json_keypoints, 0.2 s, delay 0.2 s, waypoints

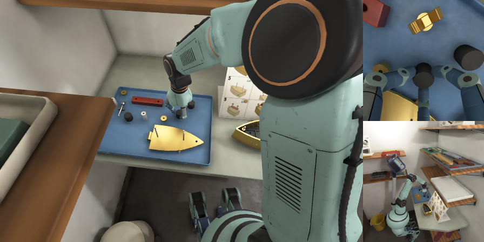R 430 167 38, 1 1 -100, -28 -96 -1, 29, tips 0 -22 147, 19 11 148, -21 12 147. Base. Head -7 59. Camera 48 202 597, 51 -6 -86, -11 -99 0
{"arm": {"points": [428.4, 166.4, 157.9, 436.7, 190.8, 38.1, 422.8, 143.3, 37.7], "thumb": [0.0, -21.9, 147.1], "index": [19.1, 11.3, 147.7], "middle": [-20.9, 12.1, 147.1]}, "base": [0.0, 0.0, 0.000], "head": [-0.114, 1.029]}

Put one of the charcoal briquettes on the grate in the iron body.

{"arm": {"points": [428.2, 166.1, 157.3, 434.1, 182.4, 37.4, 424.9, 151.0, 37.2], "thumb": [0.0, -13.9, 143.1], "index": [8.1, 4.3, 141.7], "middle": [-9.9, 6.1, 142.1]}, "base": [0.1, 0.3, 0.001]}
